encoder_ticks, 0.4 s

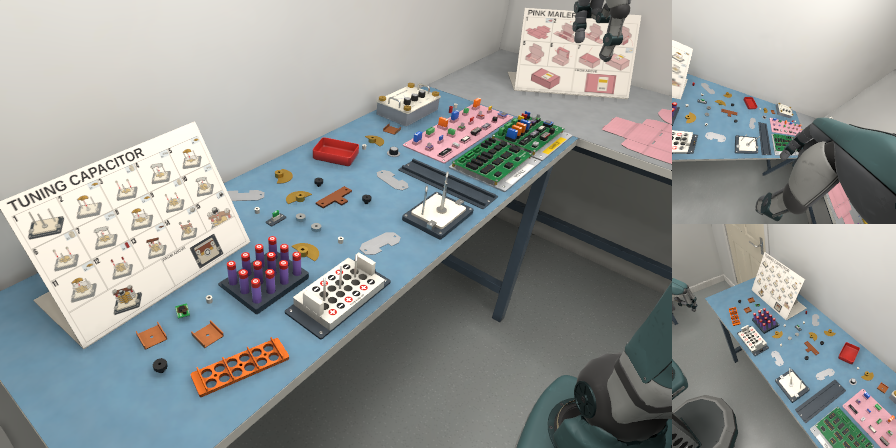R joints 52 -16 66 93 0, 259 -231 570, -1 0 -100, 62 -78 0, 39, tips 15 5 125, 15 76 126, 6 44 74. Torso joints 564. Base. Camera 183 582 797, 40 -69 -60, -85 -52 3
2640,1866,2805,3103,2044,39,15,5,125,15,76,126,6,44,74,564,0,0,2048

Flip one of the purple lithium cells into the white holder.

2472,1893,2886,2992,2052,19,15,23,124,15,67,125,7,44,74,564,0,0,2048
